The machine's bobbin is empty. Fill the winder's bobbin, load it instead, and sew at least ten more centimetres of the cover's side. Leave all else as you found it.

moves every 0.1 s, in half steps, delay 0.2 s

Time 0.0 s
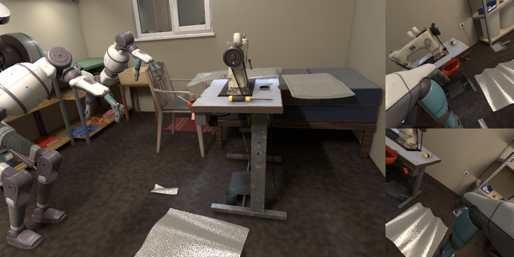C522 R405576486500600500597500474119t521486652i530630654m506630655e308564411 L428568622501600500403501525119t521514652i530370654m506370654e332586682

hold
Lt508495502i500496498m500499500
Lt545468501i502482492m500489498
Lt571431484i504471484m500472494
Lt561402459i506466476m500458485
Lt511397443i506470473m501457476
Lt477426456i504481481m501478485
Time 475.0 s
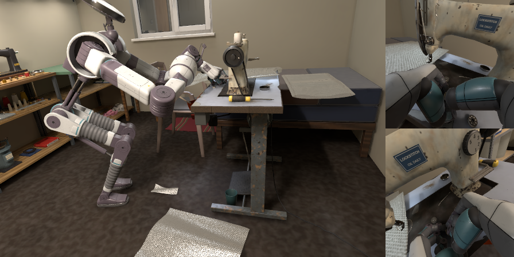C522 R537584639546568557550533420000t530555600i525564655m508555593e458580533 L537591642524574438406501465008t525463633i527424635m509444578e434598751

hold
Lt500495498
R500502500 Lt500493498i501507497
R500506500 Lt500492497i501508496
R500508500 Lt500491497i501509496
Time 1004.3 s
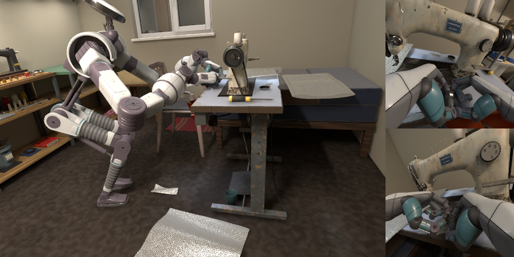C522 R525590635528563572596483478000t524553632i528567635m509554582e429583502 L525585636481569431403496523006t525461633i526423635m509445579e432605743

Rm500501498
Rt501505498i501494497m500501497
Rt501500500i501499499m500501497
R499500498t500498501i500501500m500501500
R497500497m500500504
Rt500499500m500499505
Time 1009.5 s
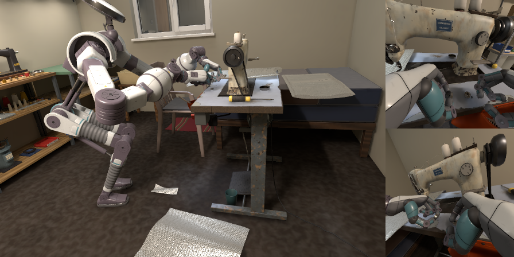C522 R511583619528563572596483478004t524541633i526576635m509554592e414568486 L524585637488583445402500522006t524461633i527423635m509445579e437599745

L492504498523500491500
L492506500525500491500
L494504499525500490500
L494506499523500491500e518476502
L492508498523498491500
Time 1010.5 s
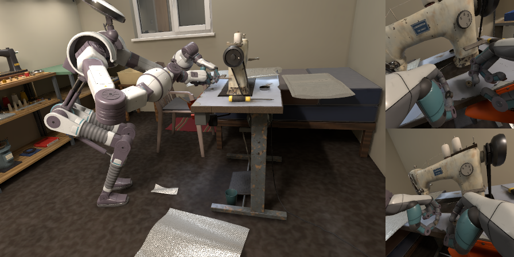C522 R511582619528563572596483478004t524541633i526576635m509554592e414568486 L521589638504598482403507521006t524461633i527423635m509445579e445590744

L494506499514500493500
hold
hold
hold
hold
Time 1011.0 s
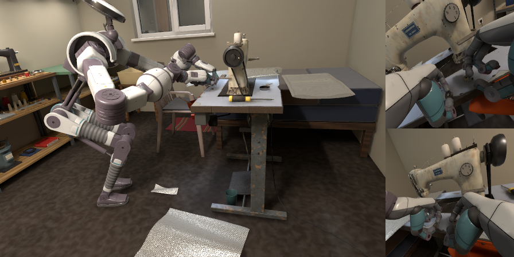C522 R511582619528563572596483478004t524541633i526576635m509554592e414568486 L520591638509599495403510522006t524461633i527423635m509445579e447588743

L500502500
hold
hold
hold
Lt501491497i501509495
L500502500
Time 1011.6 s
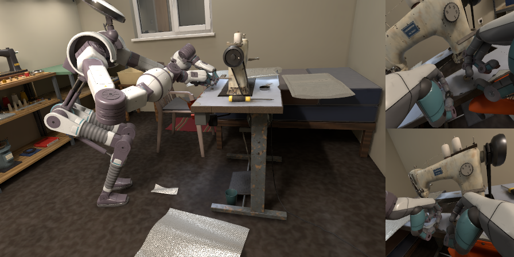C522 R511583619528563572596483478004t524541633i526576635m509554592e414568486 L520591638509599495403510522006t524461633i527423635m509445579e447588743

hold
hold
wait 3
L500502500
hold
hold
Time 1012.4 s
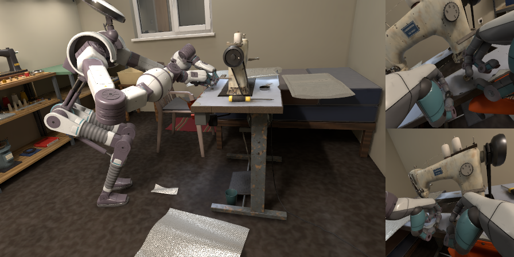C522 R511582619528563572596483478004t524541633i526576635m509554592e414568486 L520592638509599495403510522007t524461633i527424634m509445579e446588743

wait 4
L500502500
hold
hold
hold
L500500500
hold
hold
Lt501495498i501505498
Lt500500499i500501500
Lt500501500i500499500
hold
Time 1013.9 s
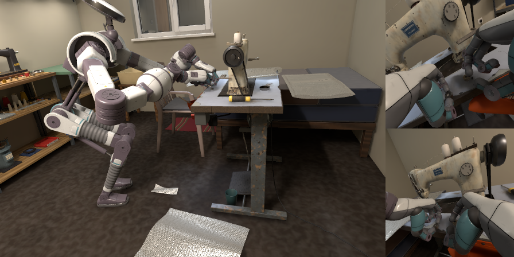C522 R511582619528563572596483478004t524541633i526576635m509554592e414568486 L520592638509599495403510522008t524462633i526423634m509445579e446588743

hold
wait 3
Lt500501500i500500499
hold
hold
Lt501501500
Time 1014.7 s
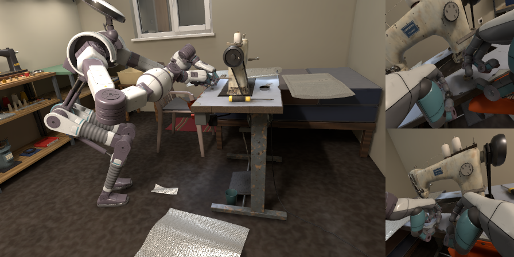C522 R511582619528563572596483478004t524541633i526576635m509554592e414568486 L520592638509599495403510522010t524463633i526421634m509445579e446588743

hold
Li500499500
Lt500501500
hold
hold
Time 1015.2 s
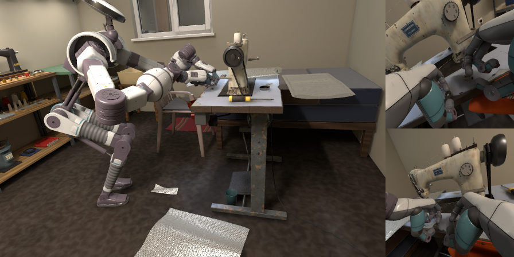C522 R511582619528563572596483478004t524541633i526576635m509554592e414568486 L520592638509599495403510522011t525464633i526421634m509445579e446588743

Lt500499501i500500501m500501505
Li500499501m500500507
L498500500t499500500m500500507
Lt499500500m500500507
Lm500501506
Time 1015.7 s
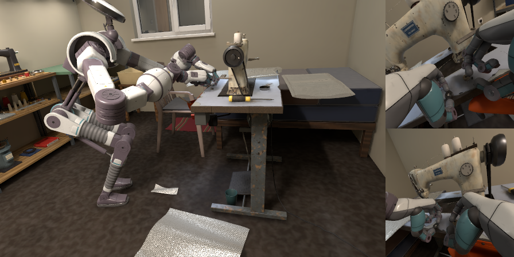C522 R511582619528563572596483478004t524541633i526576635m509554592e414568486 L520592638509599495403510522011t525464633i526420635m509445586e446588743

L500500498
Lm499500502
hold
Lm500500501
Lt500497500i500502501m500500501
Lt500498499i500501500m500499500
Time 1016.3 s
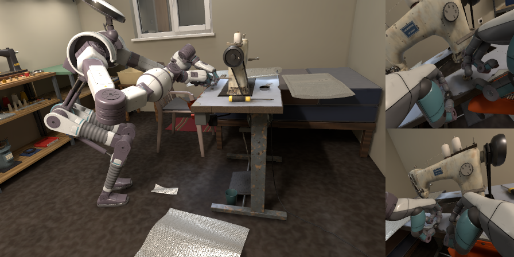C522 R511582619528563572596483478004t524541633i526576635m509554592e414568486 L520592638509599495403510522010t524464634i526420635m508446593e446588743

Lt500501500i500501500m500500501
Lt500500499i500501500
Lt500498499i500503499m500500498
Lt500497499m500501496
Li500503499
Lt500496499m500500496
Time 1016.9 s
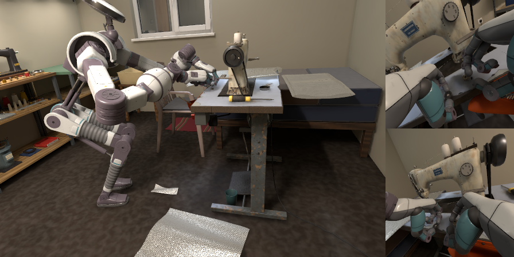C522 R511582619528563572596483478004t524541633i526576635m509554592e414568486 L520592638509599495403510522009t524464633i526422635m508446591e446588743

Lm500500496
Lt501496499m500500496
Lm500500496
Lt501497499
Li500501500m500499498
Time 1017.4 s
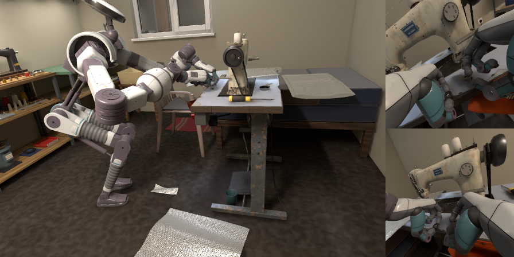C522 R511582619528563572596483478004t524541633i526576635m509554592e414568486 L519592638509599495403510522008t524463633i526423635m508446584e446588743

Lt500498499m500499500
hold
Lt500497499m500500502
Lt501494498i501504498
Lt501490497i501508497m500500499
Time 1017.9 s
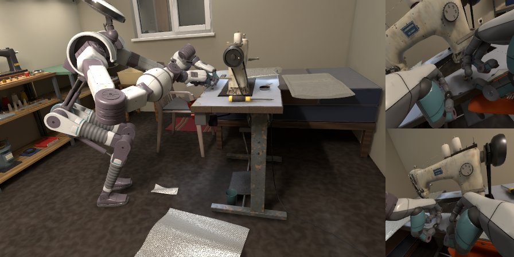C522 R511582619528563572596483478004t524541633i526576635m509554592e414568486 L519592638509599495403510522009t524463633i526423635m508445584e446588743

Lt501490496i501508497m500499497
Lt501489496i501508497m500500496
Lm500499497
Lm500499498
L502500500m500499498
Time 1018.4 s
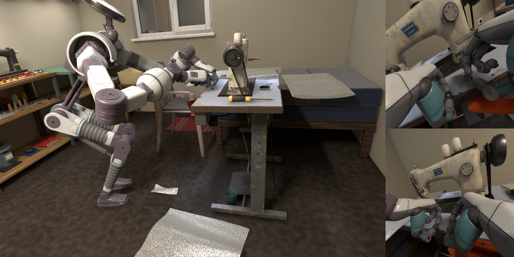C522 R511582619528563572596483478004t524541633i526576635m509554592e414568486 L519592638509599495403510522008t524463633i527425635m508444580e446589743

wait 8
L500500500
hold
L500500502
hold
hold
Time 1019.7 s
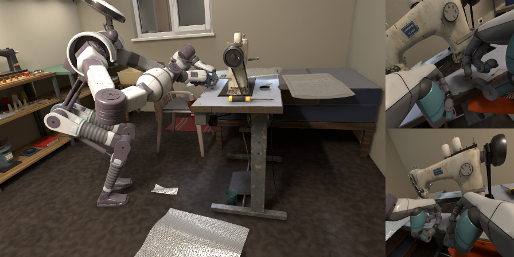C522 R511582619528563572596483478004t524541633i526576635m509554592e414568486 L519592638509599495403510522008t524462633i527424635m508444579e446589743

hold
L500498500
L500496500
hold
L500496500t502489496
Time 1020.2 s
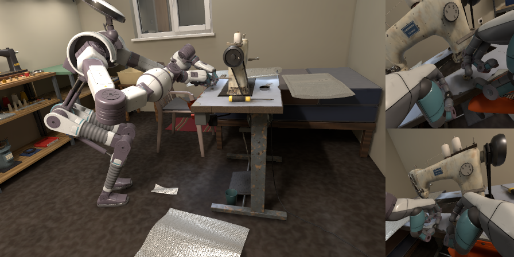C522 R511582619528563572596483478004t524541633i526576635m509554592e414568486 L519591638509599495403510522007t524462633i526424635m508444579e446588743

hold
hold
hold
L498498500501498504500
L494498499502498507500
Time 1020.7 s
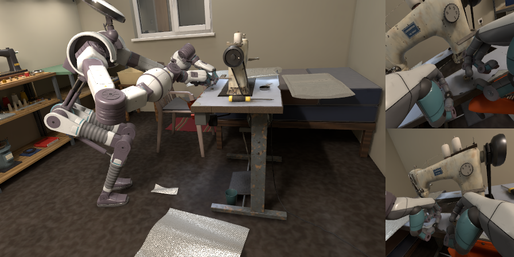C522 R511583619528563572596483478004t524541633i526576635m509554592e414568486 L519591638509599495403510522007t524461633i526424635m508444579e447588743

L494496499504498509500
L494498501504498509500
L496496501504496509500
L494498501504498507500
L496498501503498505500
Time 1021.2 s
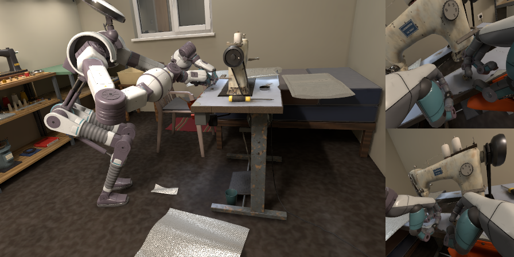C522 R511583619528563572596483478004t524541633i526576635m509554592e414568486 L517590638501600498402501520007t524461633i526424635m508444579e449587741

hold
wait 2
L498500500
L494502501
L491502502
L491502502
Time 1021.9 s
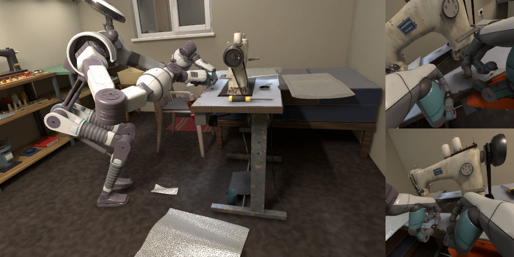C522 R511583619528563572596483478004t524541633i526576635m509554592e414568486 L517590639500600499402500519007t524461633i526424635m508444579e450586740

L491502502
L493504502
L495502503
hold
hold
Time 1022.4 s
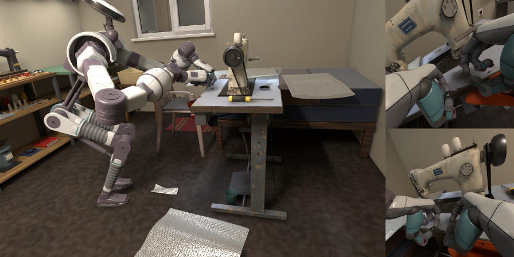C522 R511582619528563572596483478004t524541633i526576635m509554592e414568486 L515591639500600499402500519007t524461633i526424635m508444579e449587741

hold
hold
L500502500
hold
hold
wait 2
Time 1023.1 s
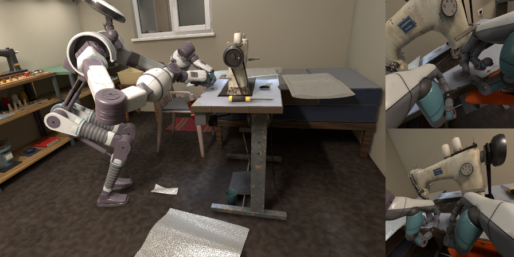C522 R511582619528563572596483478004t524541633i526576635m509554592e414568486 L514591639500600499402500519007t524461633i526424635m508444579e448587741

hold
L500502500
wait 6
L500502500
hold
hold
hold
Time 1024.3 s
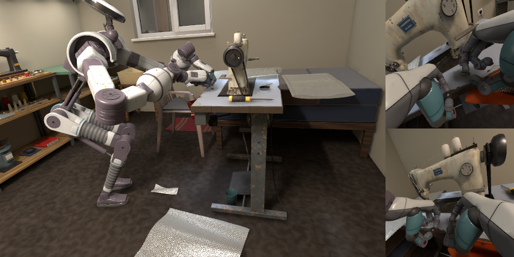C522 R511582619528563572596483478004t524541633i526576635m509554592e414568486 L514592639500600499402500519007t524461633i526424635m508444579e448587741

hold
Le501496506
hold
hold
L498502500
hold
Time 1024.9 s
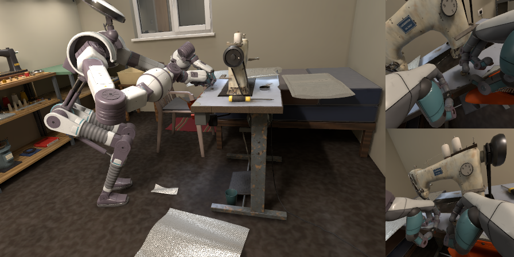C522 R511583619528563572596483478004t524541633i526576635m509554592e414568486 L514592639500600499402500519007t524461633i526424635m508444579e448587742

hold
hold
hold
L498500500
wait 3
L500500502
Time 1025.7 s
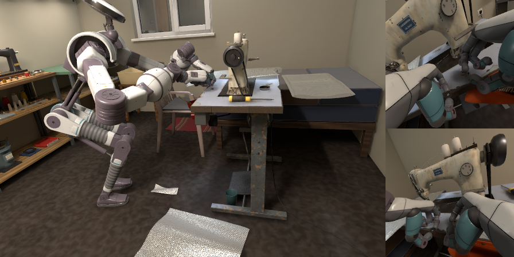C522 R511582619528563572596483478004t524541633i526576635m509554592e414568486 L514592639500600499402500519007t524461633i526424635m508444579e448587742

hold
hold
hold
L498502500
hold
hold
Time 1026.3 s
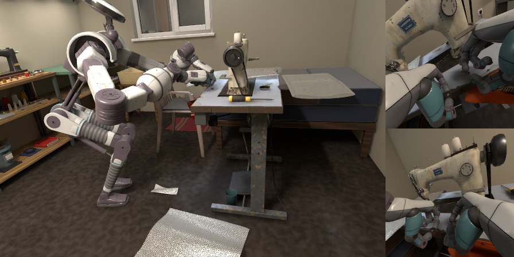C522 R511582619528563572596483478004t524541633i526576635m509554592e414568486 L514592639500600499402500519007t524461633i526424635m508444579e448587742

hold
L498500501
hold
hold
hold
L498500500
